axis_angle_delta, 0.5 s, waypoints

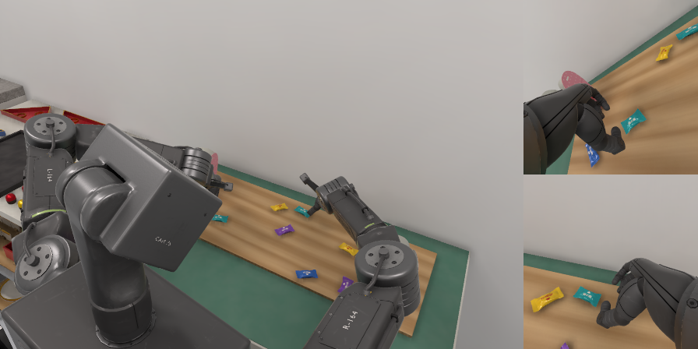R 694 82 50, 3 50 -87, 100 -7 0, 20, tips 13 17 91, 14 62 91, 5 37 62, -8 34 56, -18 33 50. L 515 293 63, 1 1 -100, -89 -45 -1, 20, tips 13 -16 91, 14 -62 92, 5 -37 62, -8 -34 55, -18 -32 50. Base. Camera -105 -299 734, 68 48 -56, 60 -80 5

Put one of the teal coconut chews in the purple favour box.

right position: 0.3 4.0 -4.3; rotation: -0.02 -0.03 1.00 1.0; thumb: 0.0 0.0 0.0; index: 0.0 0.0 0.0; middle: 0.0 0.0 -0.1; little: 0.0 0.0 0.0
left position: 0.6 -1.0 -5.4; rotation: -0.58 -0.12 0.81 1.1; gripper: 2.1; thumb: 0.0 0.0 0.0; index: 0.0 0.0 0.0; middle: 0.0 0.0 0.0; little: 0.0 0.0 0.0
base: 0.0 0.0 0.0
